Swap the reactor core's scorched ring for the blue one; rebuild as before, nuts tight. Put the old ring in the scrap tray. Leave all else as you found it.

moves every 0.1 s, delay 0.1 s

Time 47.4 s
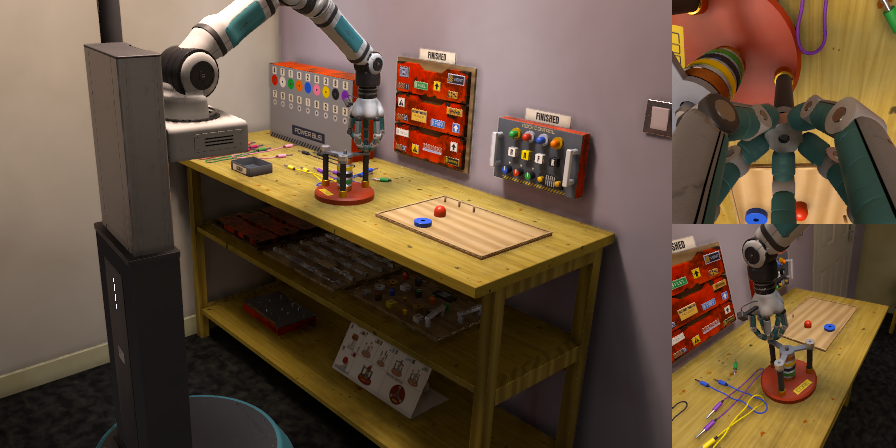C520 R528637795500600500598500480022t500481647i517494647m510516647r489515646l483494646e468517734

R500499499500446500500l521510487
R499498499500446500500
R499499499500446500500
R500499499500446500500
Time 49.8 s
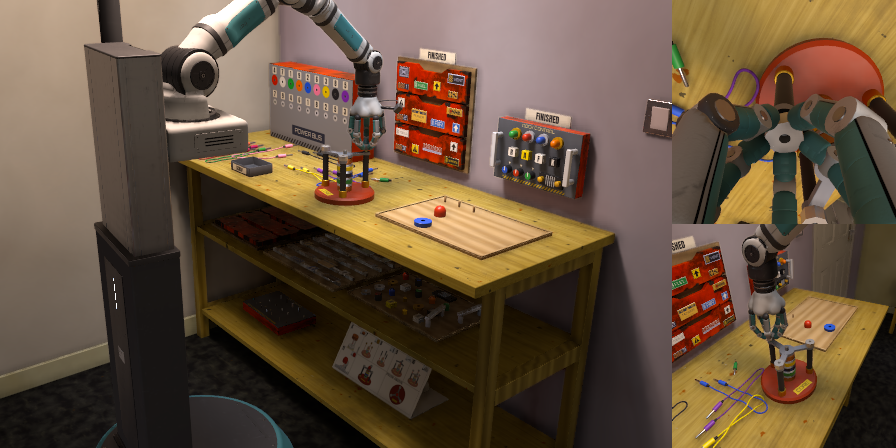C520 R528636795500600500404500473022t500481646i518494647m511516647r489516646l483495646e468517734

R500486498500502500500t500515492i480508487m489480487r510482489l518507489
R502484494500509500500t500514492i481508488m490481488r509483490l517507490
R504486487500517500500t500513493i482507489m491482489r508484490l516506491
R510488475500529500500i483507490m492482490r508485491l515506491
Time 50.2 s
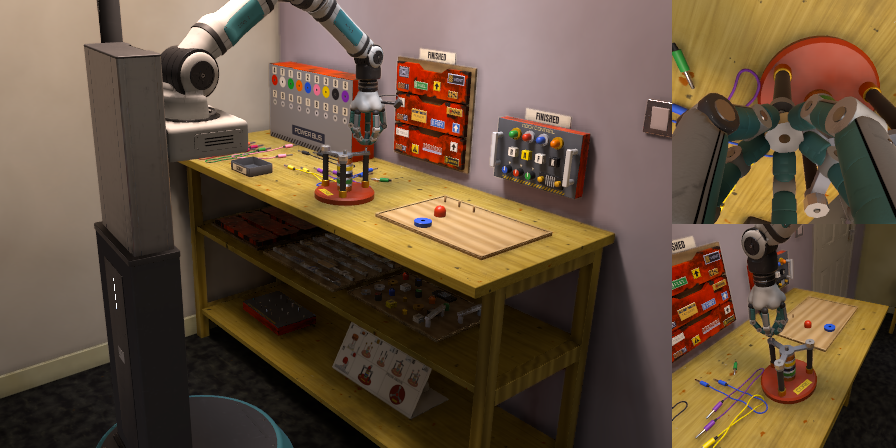C520 R529631793500600500402500481022t500481646i518494647m511516647r489516647l483494646e467514733

R514492464500540500500i484507490m492483490
R518495455500548500500t500512493i484506490r508486491
R520496449500552500500t500512494l514506492
R522498447500553500500i484506491r508486492
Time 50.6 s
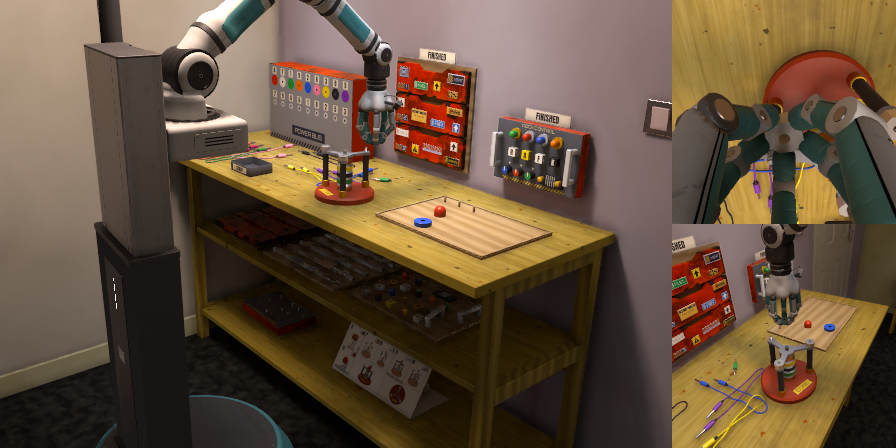C520 R535628778500600500409500541022t500481646i518494647m511516647r489515646l483494646e468509726

R521501447500554500500m493484491
R520506451500554500500i485506491
R518511457500554500500
R515518463500554500500
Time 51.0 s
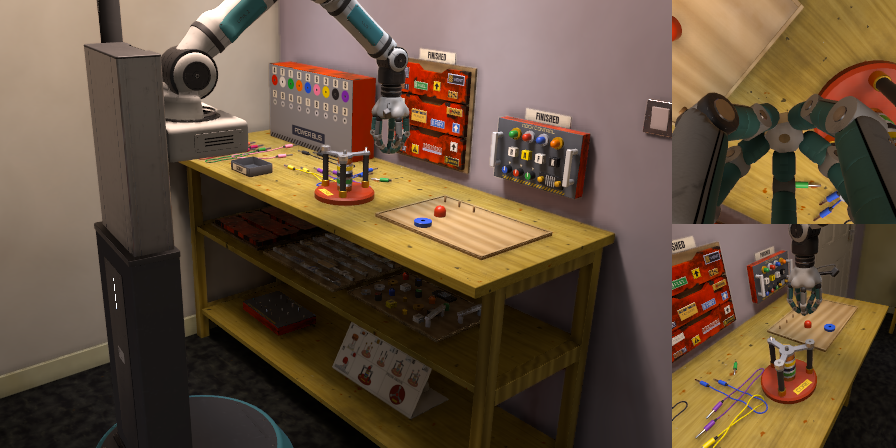C520 R544630757500600500465500594023t500480647i518494647m511516647r489515647l483494647e472506716

R512523468500554500500
R510529473500554500500
R508535478499554500500
R506540483499554500500
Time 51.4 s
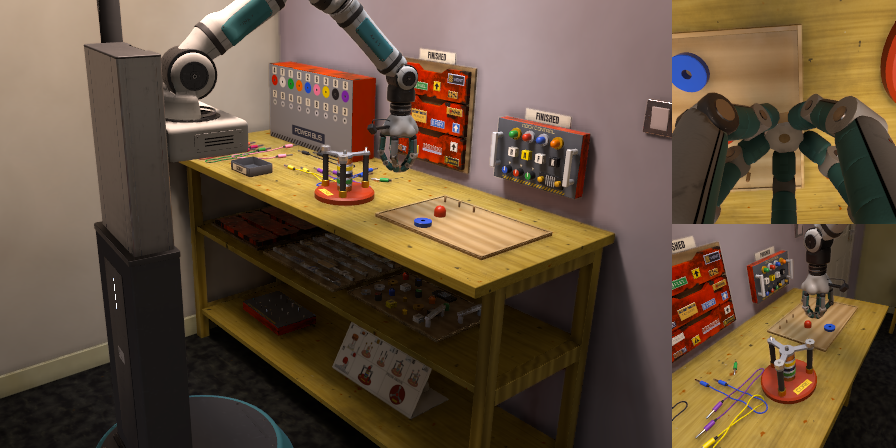C520 R549641744500600500543500590023t500480647i518494647m511516647r489515647l483494647e478511711

R504543487500553500500
R503543491500549499500
R501540494500543499500
R500531497500533499500
